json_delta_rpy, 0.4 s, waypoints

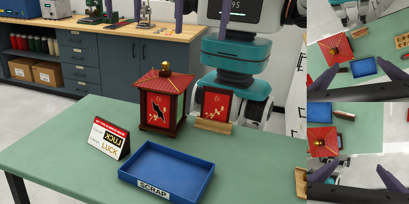R 373 -348 392, 0 0 -100, 0 -100 0, 128. L 443 8 391, 0 0 -100, 0 100 0, 128. Base. Camera 1152 333 555, -73 -50 -46, -57 82 1

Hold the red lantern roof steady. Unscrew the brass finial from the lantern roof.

{"right": {"position": {"x": -2.5, "y": 1.3, "z": 1.0}, "rotation": {"roll": -0.1, "pitch": -0.1, "yaw": 0.0}}, "left": {"position": {"x": -2.3, "y": 0.6, "z": 1.0}, "rotation": {"roll": 0.0, "pitch": -0.2, "yaw": 0.0}}, "base": {"forward": 16.2, "left": 0.0, "turn_left": -0.8}}
